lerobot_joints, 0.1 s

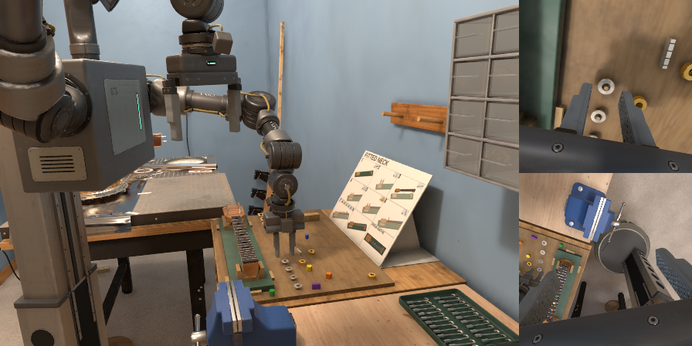R joints 152 39 -125 130 -68 41 -141, 381 -280 1342, 0 0 -100, -70 -72 0, 110. L joints 83 9 -116 84 -62 -5 88, 510 98 932, 0 0 -100, 98 21 0, 32. Torso joints 905. Base. Camera 502 -921 1417, -5 97 -23, 100 4 -4
{"right_j1.pos": 152.5, "right_j2.pos": 39.3, "right_j3.pos": -124.7, "right_j4.pos": 130.0, "right_j5.pos": -67.6, "right_j6.pos": 40.9, "right_j7.pos": -141.5, "right_grip.pos": 100, "left_j1.pos": 82.7, "left_j2.pos": 9.2, "left_j3.pos": -116.3, "left_j4.pos": 84.3, "left_j5.pos": -61.9, "left_j6.pos": -4.5, "left_j7.pos": 88.0, "left_grip.pos": 29, "t1.pos": 905.1, "forward.pos": 0.0, "left.pos": 0.0, "turn_left.pos": 0.0}

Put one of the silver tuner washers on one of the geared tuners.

{"right_j1.pos": 152.4, "right_j2.pos": 39.3, "right_j3.pos": -124.7, "right_j4.pos": 130.1, "right_j5.pos": -67.5, "right_j6.pos": 40.8, "right_j7.pos": -141.4, "right_grip.pos": 100, "left_j1.pos": 81.6, "left_j2.pos": 8.4, "left_j3.pos": -118.2, "left_j4.pos": 82.4, "left_j5.pos": -59.8, "left_j6.pos": -4.5, "left_j7.pos": 87.2, "left_grip.pos": 29, "t1.pos": 905.8, "forward.pos": 0.1, "left.pos": 0.0, "turn_left.pos": 0.0}
